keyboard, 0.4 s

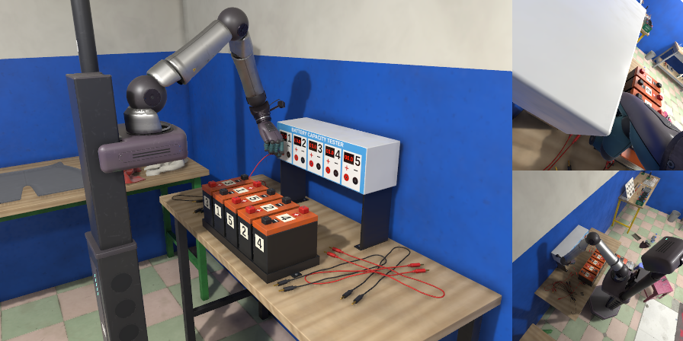R 60 457 1547, -3 98 18, 52 17 -84, 0, tips 18 36 105, 19 56 107, 7 45 62, -10 43 56, -22 42 50. Base. Camera 1502, -1 32 95, 100 2 0

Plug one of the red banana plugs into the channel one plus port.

> d4 r1 w3
